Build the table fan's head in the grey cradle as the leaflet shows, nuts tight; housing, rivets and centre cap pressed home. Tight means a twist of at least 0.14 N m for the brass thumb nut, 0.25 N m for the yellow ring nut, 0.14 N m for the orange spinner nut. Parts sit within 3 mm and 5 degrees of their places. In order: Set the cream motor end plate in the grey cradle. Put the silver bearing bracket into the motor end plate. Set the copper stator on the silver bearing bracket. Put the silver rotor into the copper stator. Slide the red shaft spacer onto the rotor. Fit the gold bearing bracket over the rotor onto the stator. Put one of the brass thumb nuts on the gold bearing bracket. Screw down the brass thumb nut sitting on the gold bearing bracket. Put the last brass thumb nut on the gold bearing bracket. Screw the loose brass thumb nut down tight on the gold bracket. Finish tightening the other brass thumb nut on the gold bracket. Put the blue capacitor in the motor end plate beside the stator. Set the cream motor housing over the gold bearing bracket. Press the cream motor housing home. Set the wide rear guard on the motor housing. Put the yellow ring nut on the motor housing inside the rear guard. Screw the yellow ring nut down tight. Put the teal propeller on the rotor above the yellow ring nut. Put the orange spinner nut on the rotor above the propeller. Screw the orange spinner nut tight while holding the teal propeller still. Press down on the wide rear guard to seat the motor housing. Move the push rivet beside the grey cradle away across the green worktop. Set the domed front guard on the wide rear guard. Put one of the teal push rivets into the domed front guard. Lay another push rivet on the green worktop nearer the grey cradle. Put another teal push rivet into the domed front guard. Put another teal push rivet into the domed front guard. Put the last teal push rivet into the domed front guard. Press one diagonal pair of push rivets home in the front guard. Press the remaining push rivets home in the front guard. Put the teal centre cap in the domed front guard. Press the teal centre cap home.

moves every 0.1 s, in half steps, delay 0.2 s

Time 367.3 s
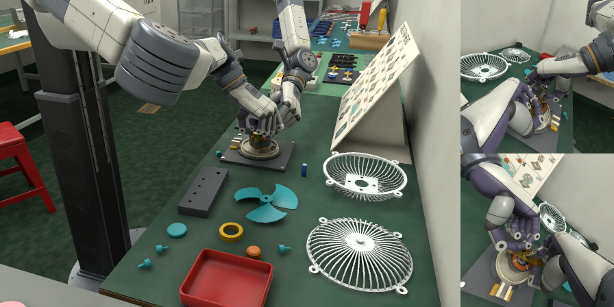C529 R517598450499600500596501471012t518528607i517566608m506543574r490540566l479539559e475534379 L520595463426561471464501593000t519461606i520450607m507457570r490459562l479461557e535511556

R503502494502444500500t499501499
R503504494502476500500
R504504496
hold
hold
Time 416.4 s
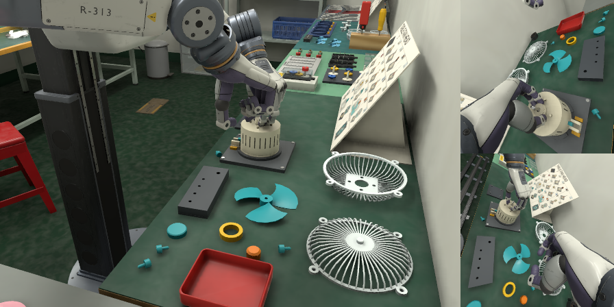C529 R505564394500600500576500565011t518528607i518566608m506543574r490540566l479539560e413503348 L519588457501600499451501587018t515473624i524440625m506439625r490457556l478459551e507568557

L500512500
L500518500
L500522500
L500526500
L502528500t502477493m500510495
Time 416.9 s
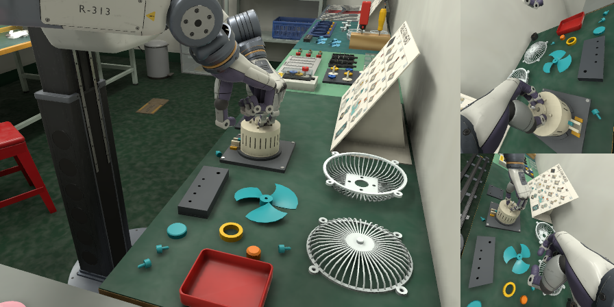C529 R504564394500600500576500565011t518528607i518566608m506543574r490540566l479539560e413503348 L519588457501600499451502587018t516473624i524440625m506439625r490457556l478459551e507568557

hold
L500528502
hold
L500530502
hold
hold
L504502498
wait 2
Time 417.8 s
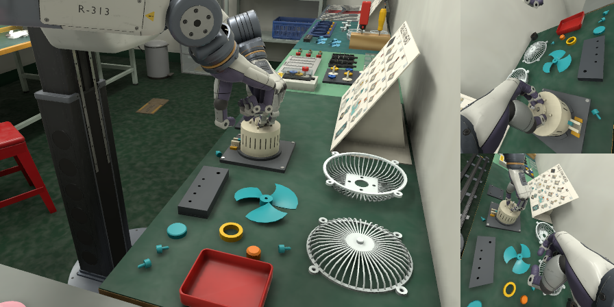C529 R504564394500600500576500565011t518528607i518566608m506543574r490540566l479539560e413503348 L519589457501600499451501587018t515473624i524440625m506439625r490457556l478459551e507568557

hold
hold
L500500500500500500500
hold
hold
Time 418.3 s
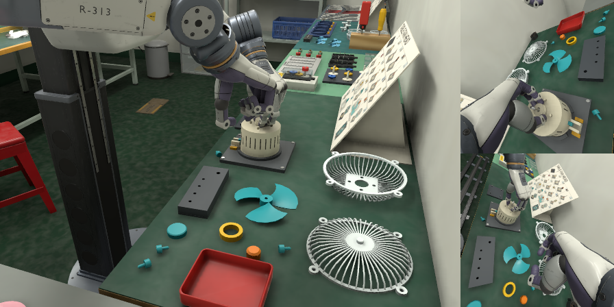C529 R505564394500600500576500565011t518528607i518566608m506543574r490540566l479539560e413503348 L519589457501600499451501587018t515473624i524441625m506439625r490457556l478459551e507568557

hold
Lt501483495i499507497m500507497
Lt500495499i500502499m500502499
Lt500501500i500499500m500499500
Lt500504500i500497500m500497500
Lt500505500i500494500m500494500
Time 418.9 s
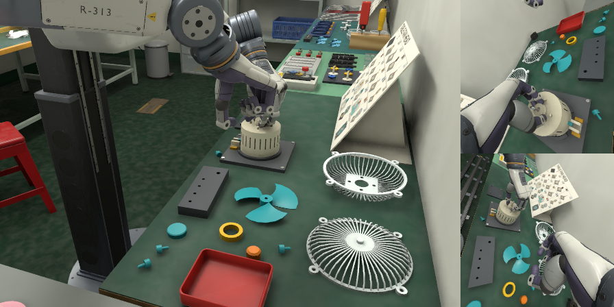C529 R505564394500600500576500565011t518528607i518566608m506543574r490540566l479539560e413503348 L519589457501600500451501587020t515474624i524440625m507438625r490457556l478459551e507568557

Lt500511500i500484500m500486500r500501502l501502503
Lt500507500i500487500m500488500r500502506l500502505
Lt500503500m500493500r500502504l500501504
Lr500501506l500500503
Lt500498500r500501505
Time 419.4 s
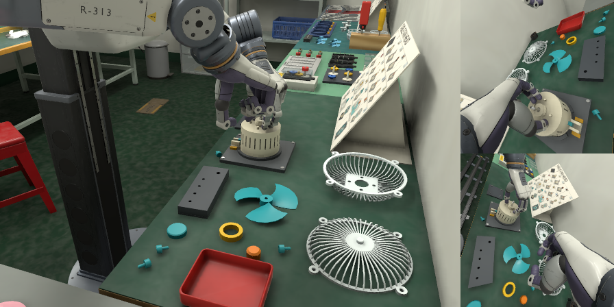C529 R505564394500600500576500565011t518528607i518566608m506543574r490540566l479539560e413503348 L519589457501600499451501587044t515484624i524425625m507425625r490459559l478461554e507568557

Ll501500502
Li500501500r500500502
Lr500500501l500500502
Lr500500501l500500502
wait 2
L498512502
L498522504
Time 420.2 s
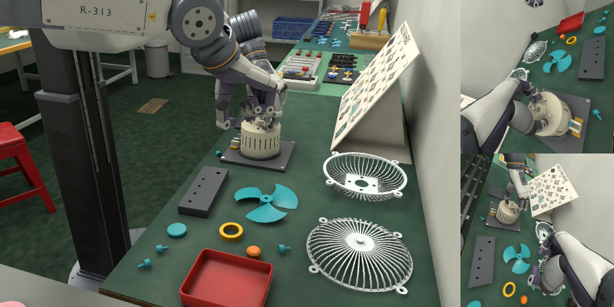C529 R505564394500600500576500565011t518528607i518566608m506543574r490540566l479539560e413503348 L519589457501600500451501587042t515482624i524425625m507425625r490460566l478461559e507568557

L499524506502500502500
hold
L502526502
L500528502t501497501i499504500m500504500
L500530504
